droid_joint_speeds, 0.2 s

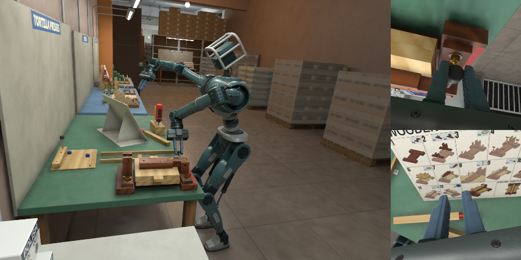R joints 121 52 -106 97 -77 63 12, 559 -212 1138, 48 30 -82, 53 -85 0, 18. L joints 104 49 -131 112 -113 95 -27, 411 377 895, 2 65 -76, -100 3 0, 20. Torso joints 392. Base. Camera 719 1556 1387, -30 -91 -29, -95 29 8

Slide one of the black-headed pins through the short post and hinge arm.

[0.00, 0.00, 0.00, 0.00, 0.00, 0.00, 0.00, 0.84, 0.01, 0.06, -0.02, -0.01, -0.04, -0.02, -0.05, 0.90, 0.000, 0.000, 0.000, 0.00]
